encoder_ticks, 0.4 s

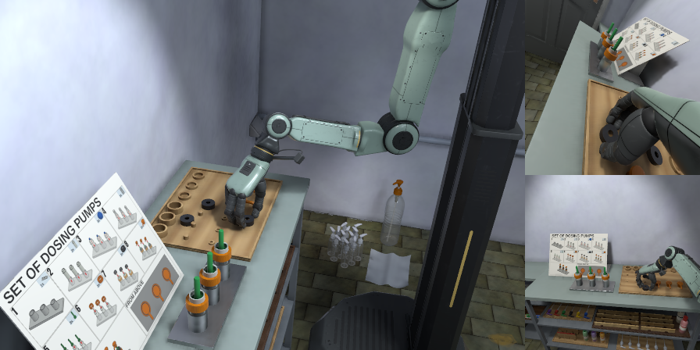R joints -16 -1 102 24 -72 -42, 490 214 26, 0 0 -100, 56 83 0, 38, tips 20 26 149, 31 84 150, 8 82 150, -13 48 79. Torso joints 742. Camera 267 1446 883, 13 -86 -50, -98 -17 4
1869,2036,3205,2324,1223,1570,38,20,26,149,31,84,150,8,82,150,-13,48,79,742

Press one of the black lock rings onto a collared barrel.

1868,2036,3205,2323,1224,1571,19,19,28,149,31,77,150,8,78,150,-13,48,79,742
